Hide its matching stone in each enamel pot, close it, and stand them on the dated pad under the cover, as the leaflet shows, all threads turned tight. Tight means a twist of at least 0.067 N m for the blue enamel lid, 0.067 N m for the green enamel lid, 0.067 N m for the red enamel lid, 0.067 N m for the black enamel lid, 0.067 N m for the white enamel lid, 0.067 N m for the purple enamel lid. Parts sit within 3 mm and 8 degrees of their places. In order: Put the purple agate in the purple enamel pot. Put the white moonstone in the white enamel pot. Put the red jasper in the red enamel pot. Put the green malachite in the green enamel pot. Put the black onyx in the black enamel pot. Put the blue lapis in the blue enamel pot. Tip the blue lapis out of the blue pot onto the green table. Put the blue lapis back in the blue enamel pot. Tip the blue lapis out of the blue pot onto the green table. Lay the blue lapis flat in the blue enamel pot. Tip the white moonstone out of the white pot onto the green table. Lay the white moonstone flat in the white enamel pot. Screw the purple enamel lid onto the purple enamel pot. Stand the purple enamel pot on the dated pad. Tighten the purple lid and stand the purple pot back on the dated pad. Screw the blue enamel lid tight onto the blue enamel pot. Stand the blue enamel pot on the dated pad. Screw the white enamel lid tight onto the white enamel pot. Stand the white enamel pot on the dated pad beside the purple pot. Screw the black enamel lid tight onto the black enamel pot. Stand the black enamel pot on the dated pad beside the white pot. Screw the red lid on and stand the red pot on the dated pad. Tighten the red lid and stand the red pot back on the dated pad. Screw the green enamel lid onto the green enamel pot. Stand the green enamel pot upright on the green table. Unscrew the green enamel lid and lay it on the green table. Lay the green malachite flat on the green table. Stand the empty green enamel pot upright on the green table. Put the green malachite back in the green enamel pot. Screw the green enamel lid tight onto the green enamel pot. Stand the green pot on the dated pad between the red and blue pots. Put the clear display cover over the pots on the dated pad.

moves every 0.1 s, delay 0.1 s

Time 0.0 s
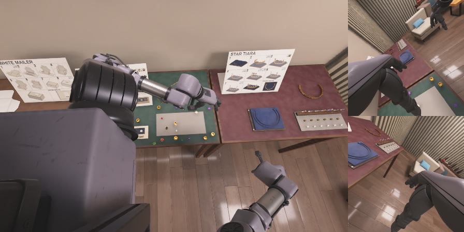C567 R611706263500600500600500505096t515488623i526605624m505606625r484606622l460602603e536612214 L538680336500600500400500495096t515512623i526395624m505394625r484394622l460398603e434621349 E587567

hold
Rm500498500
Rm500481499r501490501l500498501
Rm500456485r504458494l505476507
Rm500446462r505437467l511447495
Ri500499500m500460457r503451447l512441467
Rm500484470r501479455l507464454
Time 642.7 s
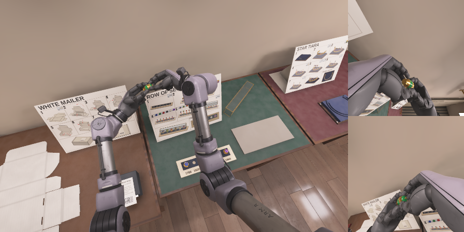C560 R474623358411542482485511598012t515534624i522561625m505559626r488543556l472540551e532635270 L468626357587459528511462408027t515474624i522432625m505432625r489460564l473462558e452638240 E483560

R501501501541480512500t501512496m500494497 L500499501469515492500
R501501501540481512500 L500499502469515491500
R501501502539481512500 L499499502470515492500
R501501502537482511500 L499500501471514492500
R501499502535483511500 L499500501473513493500
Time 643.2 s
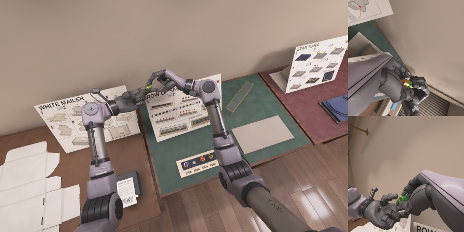C560 R474624358410537479459442570011t515534624i522561625m505559626r488543556l472540551e548637274 L468626357588460527482421442028t515474624i522431625m505431625r489460566l473463559e447631248 E483560

R501499501532484510500 L500500500476512494500
R501499502529485509500 L500499500479511494500
R501499502525487507500i500492497 L500499501482509495500
R500498501520489506500 L500499501485508496500
R500498499513493503500t501513496 L500500500490506498500
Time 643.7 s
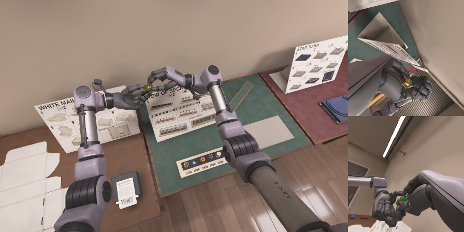C560 R474624359410535475460411521011t515534624i522561625m505559626r488543556l472540551e550621291 L468626357588461526465408481028t515474624i522431625m505431625r489460566l473463559e440619258 E483560

R500499499506496501500t501514496m500493497
Rt501516495i500492498
Rt502516495
Rt502515495
hold
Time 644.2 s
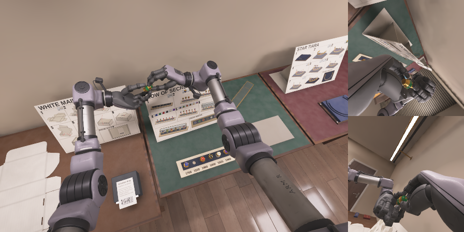C560 R474624359410535474461409511011t515534624i522561625m505559626r488543556l472540551e548612297 L468626357589461525463408488028t515474624i522431625m505431625r489460566l473463560e439614262 E483560

Rt502513496
Rt501512496i500493497m500494497
Ri500493498
R500500500500501501500t501511497 Lt500498500i500502500m500502500
R500500500499502502500t502513496 L500501499500499500500t500496500i500504500m500504500
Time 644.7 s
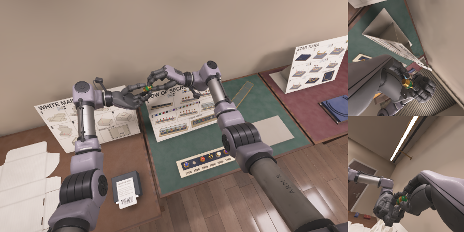C560 R474624359410535474461409511011t515534624i522561625m505559626r488543556l472540551e548612297 L468626357589461525463408488028t515474624i522431625m505431625r489460566l473463560e439614262 E483560

Ri500492497m500493497 L500502499501499500500
R501500500498502501500m500494497 L500502499502499501500t500497500i500504500m500498500
R501500500498502501500t501513496i500493498 L499500500502499501500t500501500i500499500m500499500
Lt501493498i500502499m500503499r500500499l500500499
R500500500498501500500t501514495m500493497 L500501500501499500500t502482495i499508498m500510497r500500497l500500498
